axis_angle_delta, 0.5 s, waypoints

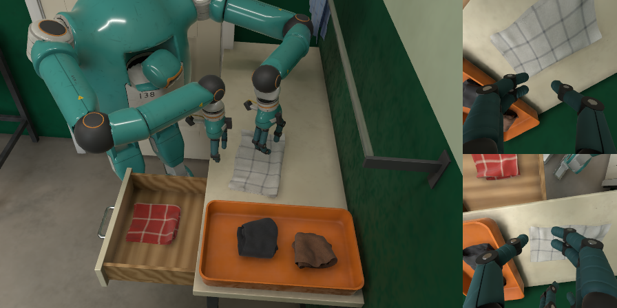R 383 46 913, 4 10 -99, -68 73 5, 36, tips 0 -27 146, 12 26 147, -12 26 147. L 462 180 930, 10 13 -99, -15 98 11, 36, tips 0 27 145, 12 -26 147, -12 -26 146. Base. Camera 1016 -468 1760, -51 46 -72, 63 78 4

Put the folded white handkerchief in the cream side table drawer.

right position: -2.0 8.8 -2.5; rotation: 0.00 0.00 -1.00 0.5; gripper: 3.6; thumb: 0.0 0.0 0.0; index: 0.0 0.0 0.0; middle: 0.0 0.0 0.0
left position: -1.5 5.0 -3.1; rotation: -0.39 0.23 0.89 25.5; thumb: 0.0 0.0 0.0; index: 0.0 0.0 0.0; middle: 0.0 0.0 0.0
base: 0.0 0.0 0.0
